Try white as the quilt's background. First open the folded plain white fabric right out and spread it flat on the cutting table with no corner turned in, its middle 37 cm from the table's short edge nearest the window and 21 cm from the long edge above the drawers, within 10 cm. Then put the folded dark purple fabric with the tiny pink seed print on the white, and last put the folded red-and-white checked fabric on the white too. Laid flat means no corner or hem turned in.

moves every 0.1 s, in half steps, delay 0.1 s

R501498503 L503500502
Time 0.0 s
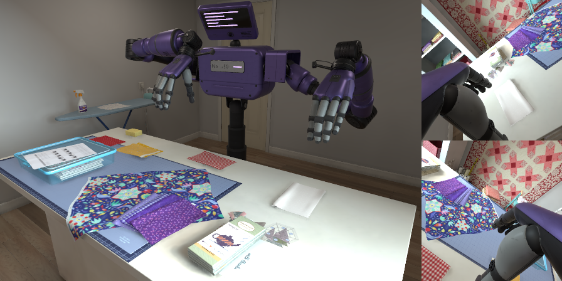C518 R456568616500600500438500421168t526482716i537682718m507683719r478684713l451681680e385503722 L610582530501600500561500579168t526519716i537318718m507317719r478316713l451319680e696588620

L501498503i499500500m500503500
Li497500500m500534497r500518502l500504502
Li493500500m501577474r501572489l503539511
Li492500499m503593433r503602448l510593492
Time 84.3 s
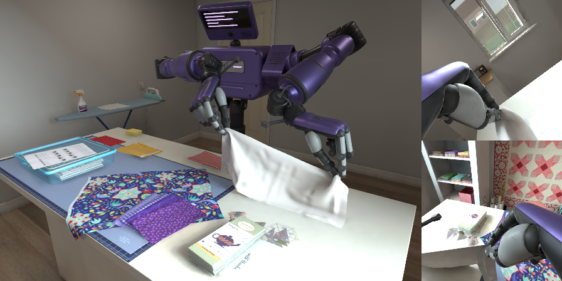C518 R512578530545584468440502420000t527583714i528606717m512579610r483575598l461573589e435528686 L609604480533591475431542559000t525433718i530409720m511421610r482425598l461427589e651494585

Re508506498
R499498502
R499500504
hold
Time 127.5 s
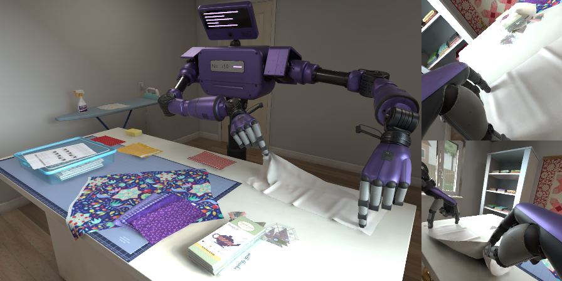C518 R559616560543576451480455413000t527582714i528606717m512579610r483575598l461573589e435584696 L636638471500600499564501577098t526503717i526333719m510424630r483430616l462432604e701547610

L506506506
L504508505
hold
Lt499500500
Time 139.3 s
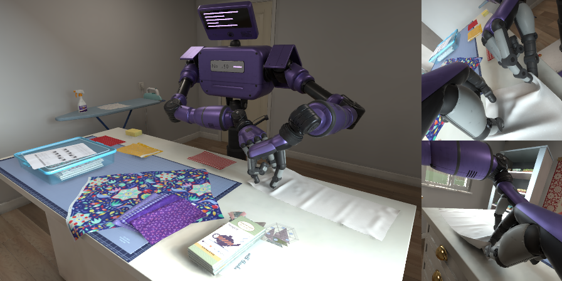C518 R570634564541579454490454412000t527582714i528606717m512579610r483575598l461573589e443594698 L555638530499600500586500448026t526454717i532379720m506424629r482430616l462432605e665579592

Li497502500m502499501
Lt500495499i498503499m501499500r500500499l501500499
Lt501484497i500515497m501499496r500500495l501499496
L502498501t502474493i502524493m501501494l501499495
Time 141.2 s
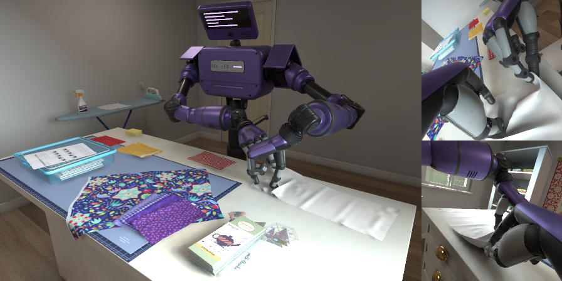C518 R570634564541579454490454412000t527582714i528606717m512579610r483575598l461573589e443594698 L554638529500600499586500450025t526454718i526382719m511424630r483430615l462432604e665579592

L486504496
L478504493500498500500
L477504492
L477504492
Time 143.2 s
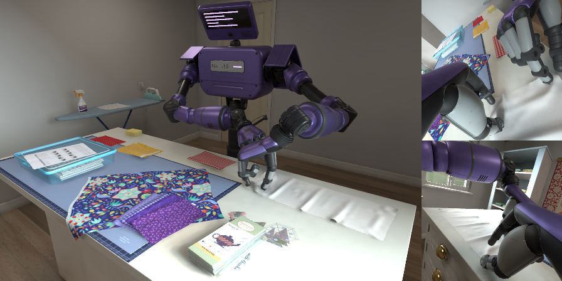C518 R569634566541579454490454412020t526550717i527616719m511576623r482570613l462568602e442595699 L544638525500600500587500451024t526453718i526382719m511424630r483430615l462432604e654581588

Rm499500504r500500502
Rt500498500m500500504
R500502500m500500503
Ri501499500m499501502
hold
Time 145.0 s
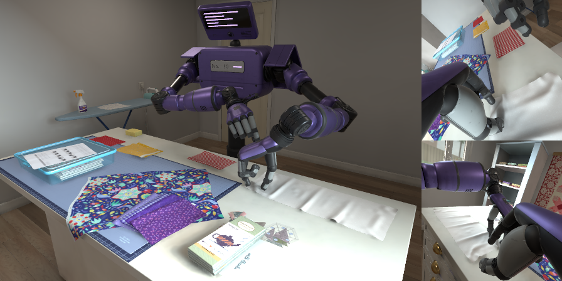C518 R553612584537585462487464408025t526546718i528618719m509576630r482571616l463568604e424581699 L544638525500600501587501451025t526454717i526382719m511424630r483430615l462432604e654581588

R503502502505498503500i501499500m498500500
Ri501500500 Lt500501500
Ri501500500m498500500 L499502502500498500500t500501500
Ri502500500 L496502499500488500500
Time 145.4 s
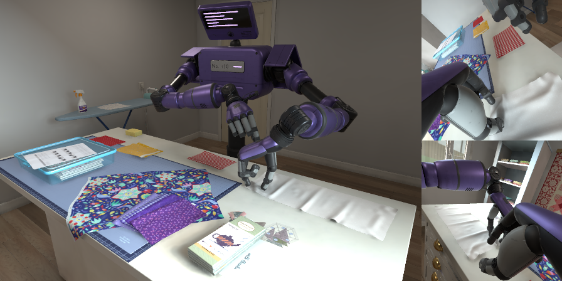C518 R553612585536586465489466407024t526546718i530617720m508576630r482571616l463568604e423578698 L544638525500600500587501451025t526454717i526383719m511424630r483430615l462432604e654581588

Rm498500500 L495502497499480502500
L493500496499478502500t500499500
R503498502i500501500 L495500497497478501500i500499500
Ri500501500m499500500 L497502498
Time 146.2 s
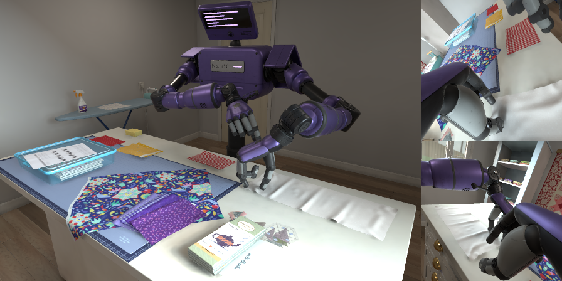C518 R553611585536586465489466407025t526546718i534618720m505576630r482571616l463568604e423578698 L542638524500600500595500468024t526454717i527383719m511424630r483430615l462432604e658581589

R471484519503502502500m498500500 L499460502
R445472533508504505500e450464510 L491424499497502501500
R432464542511506505500i500501500e432422508 L475408491493508503500
R431464543513504506500i500501500e434414510 L460418484490514505500i500501499
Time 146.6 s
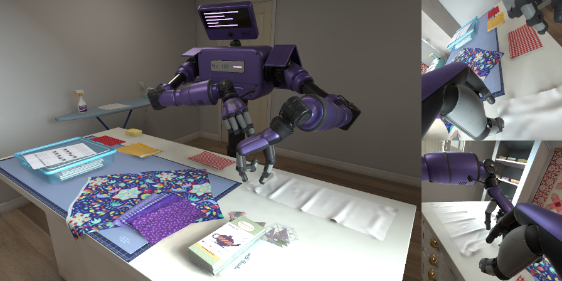C518 R545608589534588466487469406024t526546718i536618720m503576630r482571616l463568604e418575699 L541628523499600499594500466025t526454717i526381720m511424630r483430615l462432604e658578588

R432468539513504509500i500500499m499500501e440432516 L453430477488516507500
R433472537516504508500i499499500e447448518 L456438476488514507500
R433468540516504508500i499500500e450454522 L473460487492508505500
R439468539513502509500e454458523
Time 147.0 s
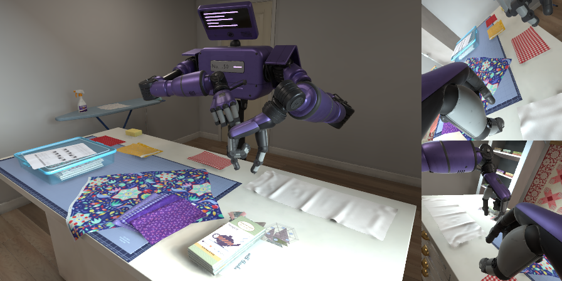C518 R530601598529591471483475405025t526546718i537618720m503575630r482571616l462568604e406561702 L531614517494599492590502456025t526454717i527382719m511423630r483430615l462432604e647575583

R466482523510502507500m499501500e471476515 L502500504499500502500
R493496507507500504500
hold
Lm499500500
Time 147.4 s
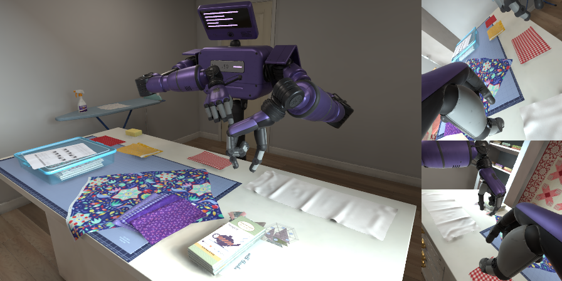C518 R523598602527593475483479404025t526546718i537618720m503576630r482571616l462568604e400555704 L530614517494599491590502456025t526454717i527382719m511423630r483430615l462432604e646574582

R499498504
Li501500500
L502498501
R501498503 L501496503m499500500
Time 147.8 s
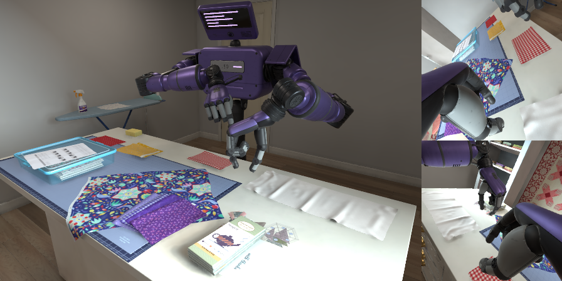C518 R523598602526594476483480403025t526546718i537618720m503576629r482571616l462568604e401554704 L530613517494599491590502456025t526454717i528382719m510423630r483430615l462432604e646574582

L501496503
hold
hold
R497498505 L496498499499500502500t500502500i500498500m499501500
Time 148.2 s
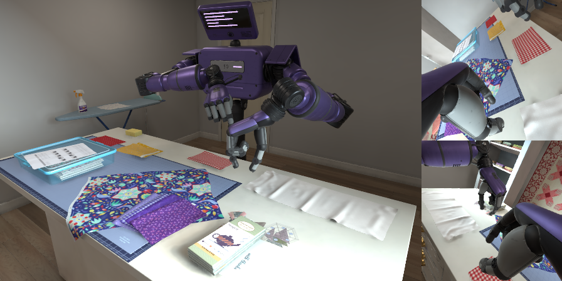C518 R523598602526594476483480403025t526546718i537618720m503576629r482571616l462568604e401554704 L530613518494599491590502456025t526454717i528382719m510423631r483430615l462432604e646574582

R466492526502500501500 L463496483491504506500t500511500i500489500
R434486546503500502500r499500500 L429494466485508512500t500512500i500488500m499500499
R416482555505500503500e426486559 L408492459482510512500i500491500m498500499
R415484557507500504500e425482563 L405494459481508514500
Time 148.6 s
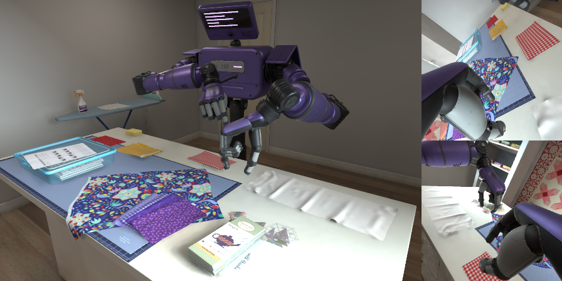C518 R513596608525594477483480403025t526546718i537618720m503576629r482571616l462568604e394554708 L520613512487598486588504452041t526465718i529372719m509424630r483430615l462432604e640575581

R421482556507500504500e427484567 L410494458479508515500m499500500
R421482556508500505500e432484568 L411494456477508516500i500499500
R415482557508500505500e434482572 L409498457477508516500i501500500
R416482555508500505500e437484574 L407506456477508516500i500501500m500500501
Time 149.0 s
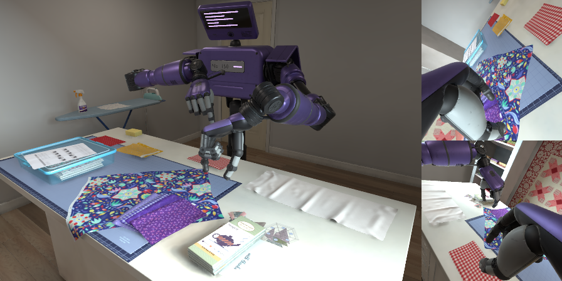C518 R495593620522595478483482403025t526546718i537618720m503576629r482571616l462568605e379550722 L499612501477594476583507445043t526466717i530369719m508424630r483430615l462432604e624575578

R419484555508500505500e441484576 L411512454479506517500i500501500
R420484557508500505500e447482578 L412516455480506516500m501500500
R418482556508500505500e450482580 L414520456480506516500
R416480555508500505500e455482580 L413522458480506516500
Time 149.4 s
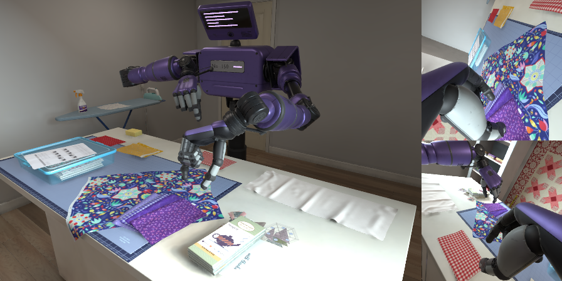C518 R477590632519596481482485403025t526546718i537618720m503576629r482571616l462568605e367546738 L479615490465588468578509438043t526466717i530370719m508424630r483430615l462432604e606574577

R423484552509500504500r501500500e456486581 L421522460481504514500i499500500
R431486548508500503500e464488577 L427520462481504514500
R428484548508500505500 L449512476483502511500i499500500m501500500
R422482554508502505500 L477504495i499500500
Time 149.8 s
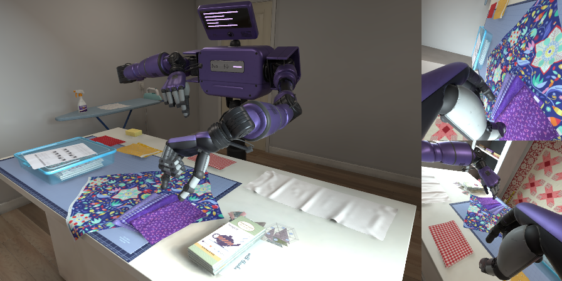C518 R460587642517597485483488402025t526546718i537618720m503576629r482571616l462568605e357542756 L462620480455581463573511433043t526466717i530370719m509424630r483430615l462432604e586569578

R420480557507502504500 Li498500500
R420480557507500504500i499499500r499500500
R439486542e483492566
R472492517 Li498501500m501500500
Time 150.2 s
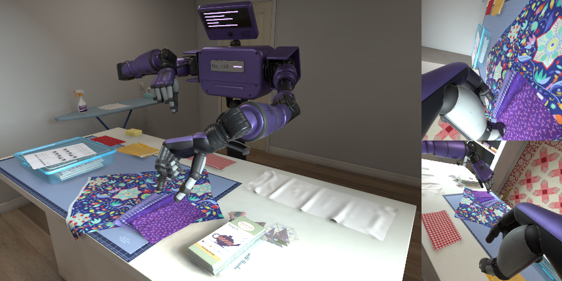C518 R442583654514598488482490402025t526546718i537618720m503576629r482571616l462568605e350540776 L460620479455580460574508433043t526466717i528369719m510424630r483430615l462432604e584570579

hold
Li499501500
hold
hold
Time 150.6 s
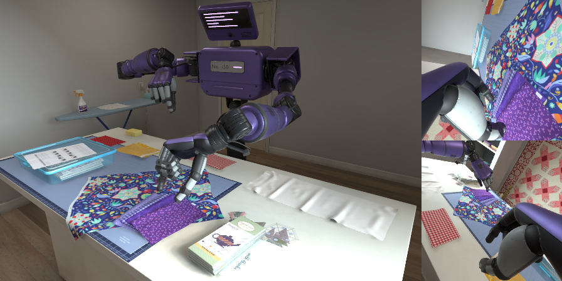C518 R441583654514598489482492402025t526546718i537618720m502576629r482571616l462568605e349538780 L460620479455579460574509433043t526466717i526370720m511424629r483430615l462432604e585571579

hold
L502496504
L502494504
hold
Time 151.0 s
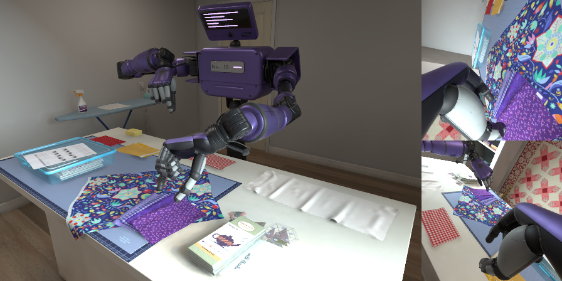C518 R440583654514598489482492402025t526546718i537618720m503576629r482571616l462568605e349538779 L460620479455579460574509433043t526466717i526370720m511424629r483430615l462432604e585571579

hold
hold
L506530502
L509560501500498500500
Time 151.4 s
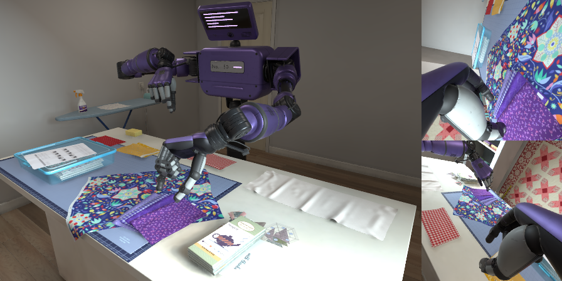C518 R440583655514598489482492402025t526546718i537618720m503576629r482571616l462568605e349538779 L460620479454579460574509433043t526466717i526370720m511424629r483430615l462432604e585571579

L508568503
L506546502
L506518506
hold
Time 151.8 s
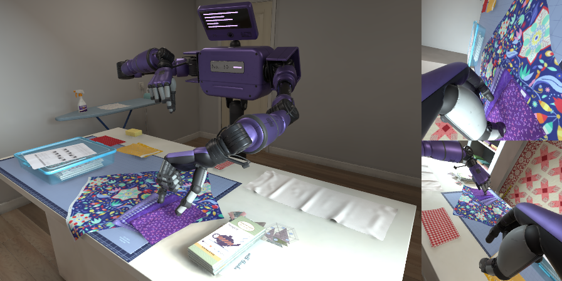C518 R440583654514598489482492402025t526546718i537618720m503576629r482571616l462568605e349538779 L460633478455580460574509434043t526466717i526370720m511424629r483430615l462432604e583575580

hold
hold
Rr501500500
hold
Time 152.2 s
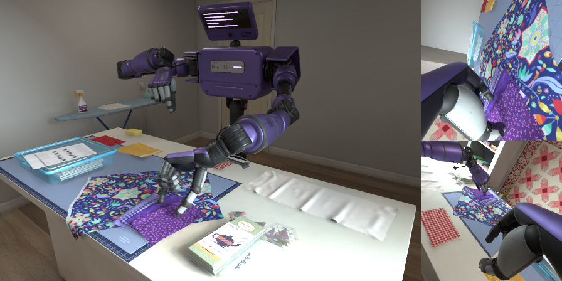C518 R440583654514598489482492402025t526546718i537618720m503576629r482571616l462568605e349538779 L460634479455580460574508434043t526466717i526370720m511424629r483430615l462432604e584575580

L505494503
L506494502
Rr499500500
hold
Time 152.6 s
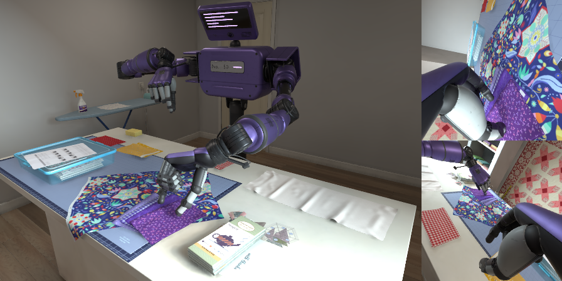C518 R440583655514598489482492402025t526546718i537618720m503576629r482571616l463568605e349538779 L461633478455580460574509434043t526466717i526370720m511424629r483430615l462432604e583575580

hold
L506498506
L506502506
L504504505
L504504505
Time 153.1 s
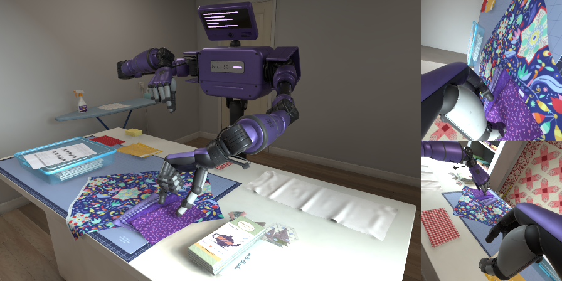C518 R440583655514598489482492402025t526546718i537618720m503576629r482571616l462568605e349538779 L461634478455580460574508434043t526466717i526370720m511424629r483430615l462432604e583575580

L504502505
L505502508
L505502508
L506504506
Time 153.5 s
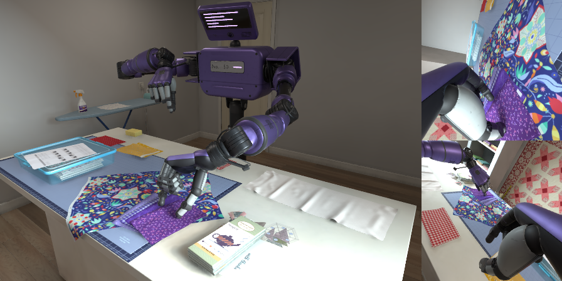C518 R440583655514598489482492402025t526546718i537618720m503576629r482571616l462568605e349538779 L461636478455580460574509434043t526466717i526370720m511424629r483430615l462432604e583575581

L504504505
L504504505
L506504506t501500500
R502500501 L503496507t503501501
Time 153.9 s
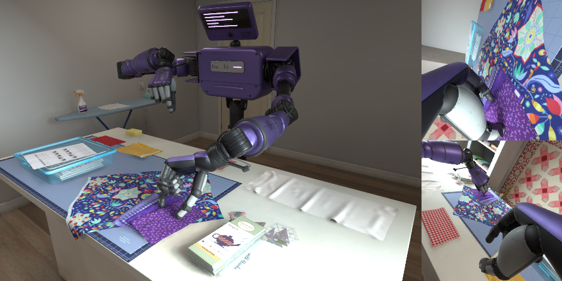C518 R440583655514598489482492402025t526546718i537618720m503576629r482571616l462568605e349538779 L461637478456580459575508434041t523464717i526370720m511424629r483430615l462432604e582576581

L499490509
Lt508506502
R502498501 L493490510t509506501
Lt509506501
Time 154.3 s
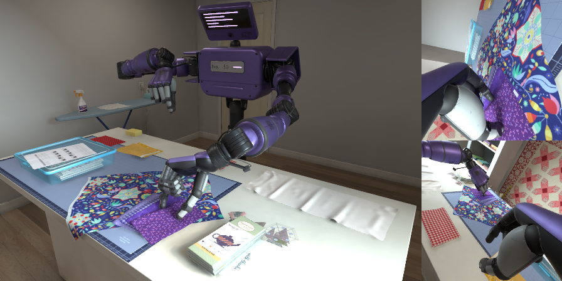C518 R440583655514598489482492402025t526546718i537618720m503576629r482571616l462568605e349538779 L462637478456580459575508435040t522463717i526369720m511424629r483430615l462432604e583576581

Lt510507501
Lt509507501
Lt510507501
Lt510507501
Rr501500500 Lt511507501
hold
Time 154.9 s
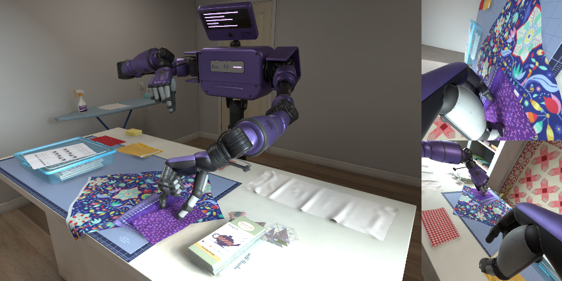C518 R440583655514598489482492402025t526546718i537618720m503576629r482571616l462568605e349538780 L462637477456580459575507435042t524465717i526369720m511424629r483430615l462432604e583576581

hold
Lt512507501
Rr499500500
L491490513t509498502i500504500
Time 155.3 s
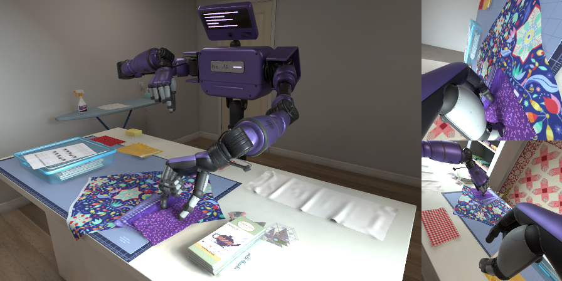C518 R440583655514598489482492402025t526546718i537618720m503576629r482571616l463568604e349538780 L462637477457580459576507435043t524466717i526370720m511424629r483430615l462432604e583576581

L494486513501504506500t504494501i500505500
L495482511502506508500t503493501i500506500
L491478513501508510500t504493500i500506500
L488476514501508510500t505493500i500507499
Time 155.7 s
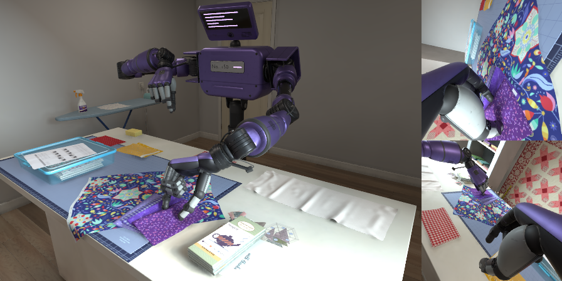C518 R440583655514598489482492402025t526546718i537618720m503576629r482571616l462568605e349538780 L464638476456580460575509435033t521458717i526372720m511424629r483430615l462432604e583575580

L487474516500508507500t505494500i500507499
L486474517t506495501i500506500
L485474519t505496500
L496478517499502502500t503495500i500504500
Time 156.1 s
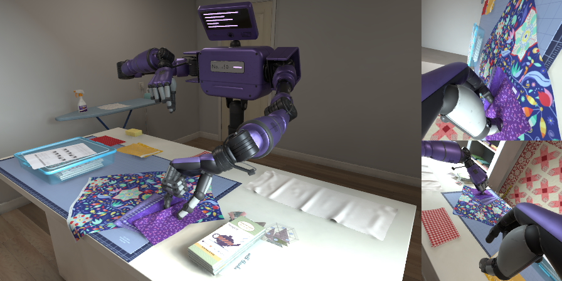C518 R440583654514598489482492402025t526546718i537618720m503576629r482571616l462568605e349538780 L464637476452579462573511432024t525452718i527379720m511424629r483430615l462432604e581572580

L508484513501502503500t501496500i500506500
L511490512t500497500
L509494515t500497500i499506500
Lt500496500i500506500
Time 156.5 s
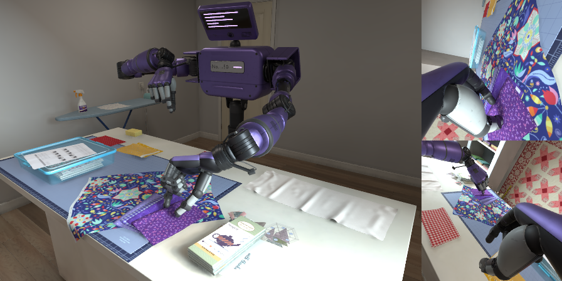C518 R440583655514598489482492402025t526546718i537618720m503576629r482571616l462568605e349538780 L463635476450579463571513431017t526447718i527384720m511424629r483430615l462432604e579570580

Li500506500
Lt500497500i500507500
L507496514t500496500i500507500
Li501507499
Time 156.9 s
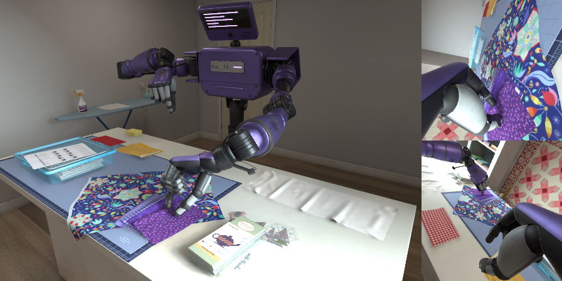C518 R440583655514598489482492402025t526546718i537618720m503576629r482571616l462568605e349538780 L464635476451579463571512431009t526443718i527391720m511424629r483430615l462432604e579570580

L507496514t500496500i501507499
L507498514t500496500i501506500
Lt500496500i500504500
Lt500496500i500504500
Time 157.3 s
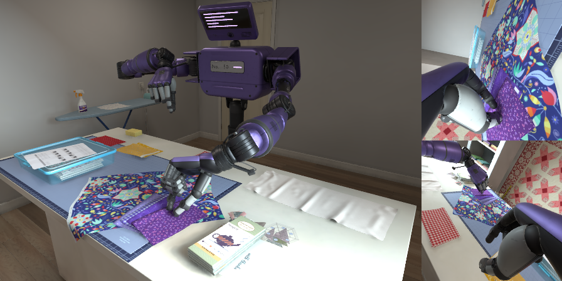C518 R440583655514598489482492402025t526546718i537618720m503576629r482571616l462568605e349538780 L464636476451579463571512431000t527438718i528400720m511424630r483430615l462432604e579570580

Lt499496500i500505500
L509494515t499496500
Lt500495500i501505500
Lt500495500i500506500
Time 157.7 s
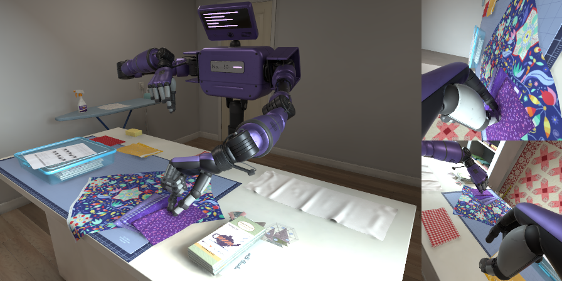C518 R440583655514598489482492402025t526546718i537618720m503576629r482571616l462568605e349538780 L464636476451579463572512431000t526433718i528405720m511424630r483430615l462432604e579570580

L507484514t500495500
Rr501500500 L506468513t500495500i501506499
L507456512t500494500
L508454513498498499500t500497499i500504499
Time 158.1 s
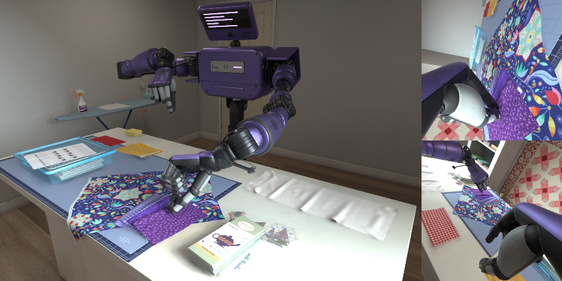C518 R440583655514598489482492402025t526546718i537618720m503576629r482571616l462568605e349538780 L463632476451579463572512431000t526430719i529408720m511424630r483430615l462432604e579570580

L508456513t501484495i502515495m500500497r500499497l501499497
Rr499500500 L505456510t500497498i500500499m500500496r500499496l501499496
L498458511m500500498r500500498l501500498
Lt501492498i501506498m500500501r500500501l500500501
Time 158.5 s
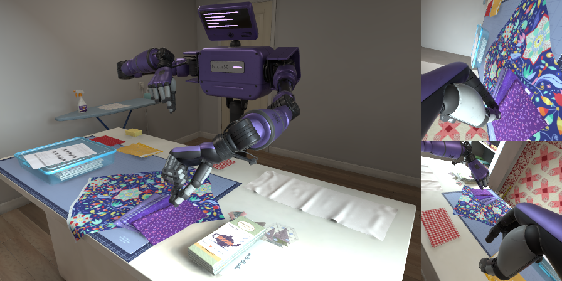C518 R440583654514598489482492402025t526546718i537618720m503576629r482571616l462568605e349538780 L465626476452579462573511432000t526429718i529407720m511424626r483429612l463431601e584570579

Lt503470489i505529488m500500494r500500495l501499496
Lt503478493i504523492m500500494l502499496
Lt501492497i502508497m500500494l502499496
Lt501497498i501503499m500500495r499499495l500499496
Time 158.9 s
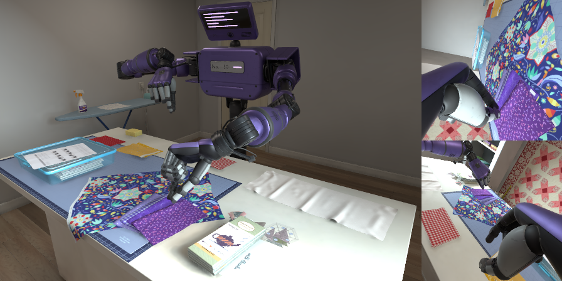C518 R440583655514598489482492402025t526546718i537618720m503576629r482571616l462568605e349538780 L464624476452579462572511432000t526427718i529408720m511424621r483429608l464430598e583569578

Lt501500499i501501500m501500495r499499495l500499496
Lt500498498i500503499m500499497r499498497l499499497
L506498506499498502500t500498499i500503499m500499500l501500500
L505504508498496503500t500507500i499493501m500500504r500500503l501501503
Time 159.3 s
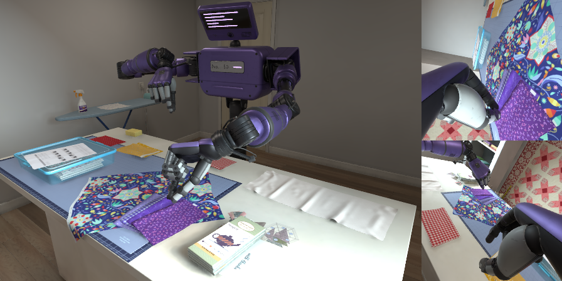C518 R440583655514598489482492402025t526546718i537618720m503576629r482571616l462568605e349538780 L464623476451579462572511432000t526430717i529407720m511423616r483428604l462429594e584569578

L503506514495494504500t500525501i498476502m500503506r501503505l501502507
L501510517494494506500t501533501i498465501m500504508r501504507l500501506
L501508517493494507500t500530500i498470499m500502507r500503506l499500505
L502510516493496507500t500516499i499482498m500500504r499500504l500500503
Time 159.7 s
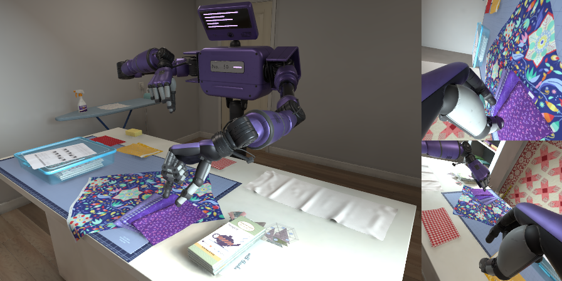C518 R440583655514598489482492402025t526546718i537618720m503576629r482571616l462568605e349538780 L463625478452576457575510435028t526457718i527379722m511427624r484432610l462431600e591576579

L503510514493496507500m500498503r499499502
L502510511496496507500t500501500i500498500m500497503r500498502l501501502
L502512511497498505500i500501500r500499502
L503512507r500499502
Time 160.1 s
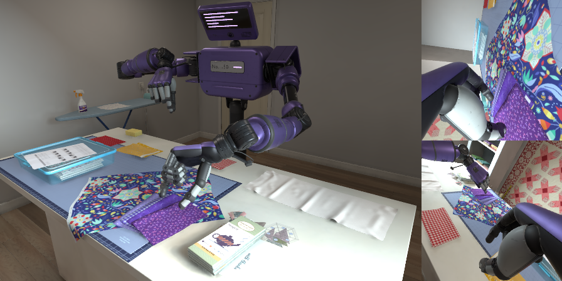C518 R440583655514598489482492402025t526546718i537618720m503576629r482571616l462568605e349538780 L463628481451573452577510437046t526468717i526367720m511424629r483431614l462431604e599585581

L502510504499500502500t500499500
L502508504
L504510505
L503510502
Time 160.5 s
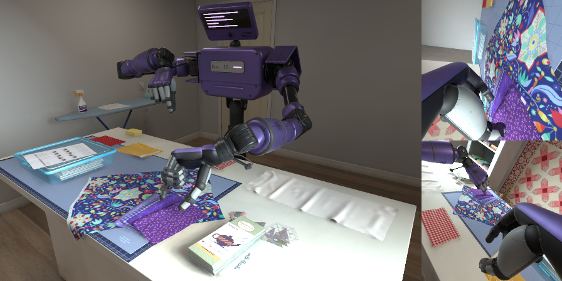C518 R440583655514598489482492402025t526546718i537618720m503576629r482571616l462568605e349538780 L463631481451572451577510437045t526467718i527368720m511424630r483430615l463431604e600588582

L503510502i500502499
L502508501
L503506502
L503502502
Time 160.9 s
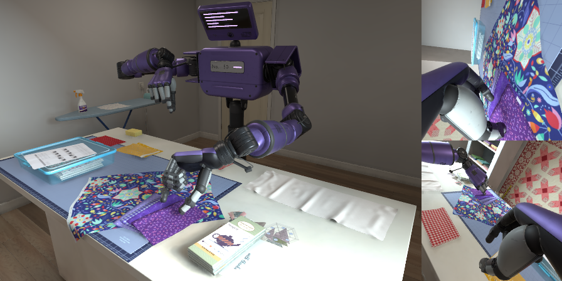C518 R440583655514598489482492402025t526546718i537618720m503576629r482571616l462568605e349538780 L463634481450572452577510437043t526467718i527370719m511424630r483430615l463431604e600589583

hold
hold
L501496503
Rr501500500 L501500503
L503502502
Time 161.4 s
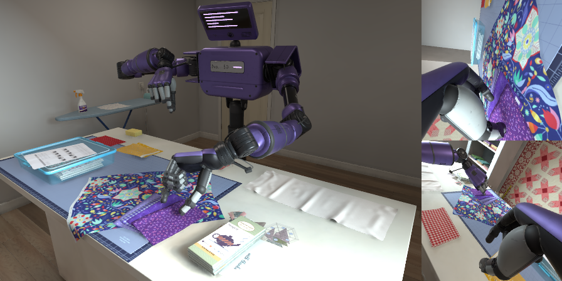C518 R440583655514598489482492402025t526546718i537618720m503576629r482571616l462568605e349538780 L463634481450572451577510437043t526467718i527370719m511424630r483430615l463431604e600589583

L503504502
L503504502
Rr499500500 L502504501
L502504501
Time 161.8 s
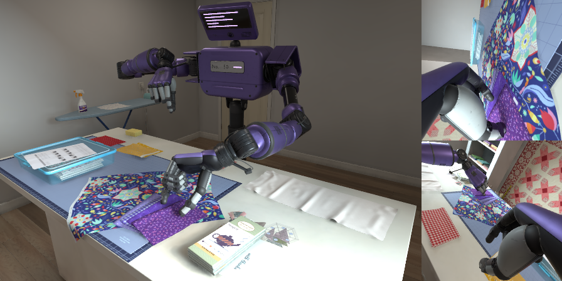C518 R440583655514598489482492402025t526546718i537618720m503576629r483571616l463568604e349538780 L463636481451572452577510437043t526467718i527370719m511424630r483430615l463431604e600589583

L503504502
L503506502
L503508502
L502510501t502500500
